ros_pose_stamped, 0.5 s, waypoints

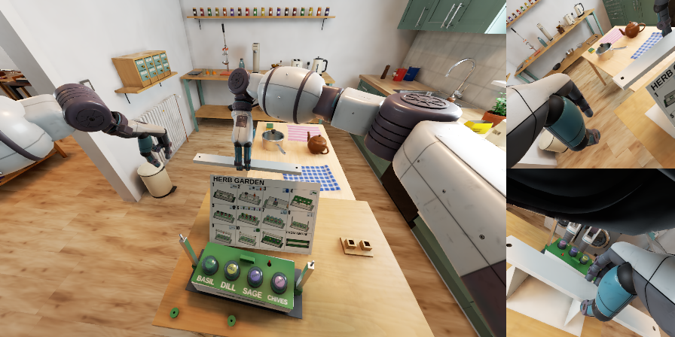R 642 96 334, 0 -1 -100, -100 4 0, 38, tips 21 28 153, 33 87 155, 9 87 154. L 609 399 341, -1 0 -100, -98 20 1, 15, tips 22 -34 153, 23 -83 155, 8 -55 93. Base. Camera 169 13 712, 75 9 -65, 12 -99 0
right_pose: {position: {x: 0.6415, y: 0.0964, z: 0.3343}, orientation: {x: 0.693, y: -0.721, z: 0.002, w: 0.004}}
right_gripper: {position: 0.0379}
right_thumb: {thumb_x: 0.0211, thumb_y: 0.0284, thumb_z: 0.1533}
right_index: {index_x: 0.0334, index_y: 0.0866, index_z: 0.1547}
right_middle: {middle_x: 0.0086, middle_y: 0.0868, middle_z: 0.1543}
left_pose: {position: {x: 0.6087, y: 0.3986, z: 0.3408}, orientation: {x: 0.631, y: -0.776, z: -0.002, w: 0.003}}
left_gripper: {position: 0.0150}
left_thumb: {thumb_x: 0.0216, thumb_y: -0.0337, thumb_z: 0.1528}
left_index: {index_x: 0.0230, index_y: -0.0835, index_z: 0.1551}
left_middle: {middle_x: 0.0081, middle_y: -0.0546, middle_z: 0.0933}
base: {forward: 0.0000, left: 0.0000, turn_left: 0.000}

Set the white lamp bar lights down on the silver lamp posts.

right_pose: {position: {x: 0.6365, y: 0.0944, z: 0.3380}, orientation: {x: 0.693, y: -0.721, z: 0.004, w: 0.001}}
right_gripper: {position: 0.0233}
right_thumb: {thumb_x: 0.0231, thumb_y: 0.0584, thumb_z: 0.1443}
right_index: {index_x: 0.0317, index_y: 0.0720, index_z: 0.1514}
right_middle: {middle_x: 0.0081, middle_y: 0.0742, middle_z: 0.1501}
left_pose: {position: {x: 0.6036, y: 0.3968, z: 0.3443}, orientation: {x: 0.631, y: -0.776, z: -0.001, w: -0.001}}
left_thumb: {thumb_x: 0.0218, thumb_y: -0.0339, thumb_z: 0.1528}
left_index: {index_x: 0.0237, index_y: -0.0838, index_z: 0.1549}
left_middle: {middle_x: 0.0081, middle_y: -0.0545, middle_z: 0.0938}
base: {forward: -0.1242, left: -0.0487, turn_left: 0.000}
